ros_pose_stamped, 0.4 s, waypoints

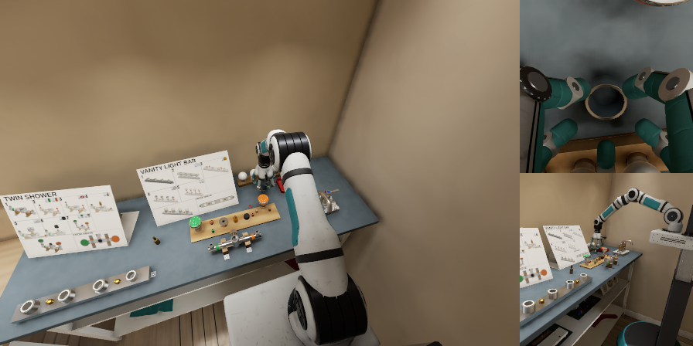R 708 -81 59, 0 0 -100, 87 48 0, 55, tips 0 -35 146, 34 -11 146, 21 29 147, -21 29 147, -34 -11 146. Base. Camera 21 162 910, 66 -21 -72, -30 -95 0
pose: {position: {x: 0.7079, y: -0.0805, z: 0.0589}, orientation: {x: -0.507, y: -0.862, z: 0.001, w: 0.001}}
gripper: {position: 0.0552}
thumb: {thumb_x: 0.0000, thumb_y: -0.0352, thumb_z: 0.1460}
index: {index_x: 0.0343, index_y: -0.0114, index_z: 0.1461}
middle: {middle_x: 0.0211, middle_y: 0.0290, middle_z: 0.1465}
ring: {ring_x: -0.0212, ring_y: 0.0289, ring_z: 0.1465}
little: {little_x: -0.0341, little_y: -0.0115, little_z: 0.1461}
base: {forward: 0.0000, left: 0.0000, turn_left: 0.000}

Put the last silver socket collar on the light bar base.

pose: {position: {x: 0.7081, y: -0.0815, z: 0.0229}, orientation: {x: -0.511, y: -0.859, z: 0.001, w: -0.002}}
gripper: {position: 0.0549}
thumb: {thumb_x: 0.0000, thumb_y: -0.0353, thumb_z: 0.1460}
index: {index_x: 0.0344, index_y: -0.0113, index_z: 0.1461}
middle: {middle_x: 0.0213, middle_y: 0.0284, middle_z: 0.1465}
ring: {ring_x: -0.0206, ring_y: 0.0282, ring_z: 0.1464}
little: {little_x: -0.0342, little_y: -0.0115, little_z: 0.1460}
base: {forward: 0.0000, left: 0.0001, turn_left: 0.000}
